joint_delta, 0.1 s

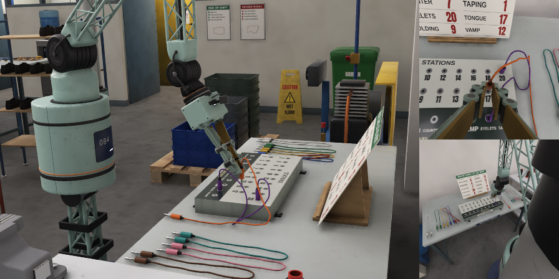R joints 17 45 134 -9 -30 0, 724 -188 129, 51 -7 -86, -14 -99 0, 14. Torso joints 235. Base. Camera 1190 -1620 633, -35 90 -26, 94 35 -4

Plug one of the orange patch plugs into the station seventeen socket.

R500507499502495498486
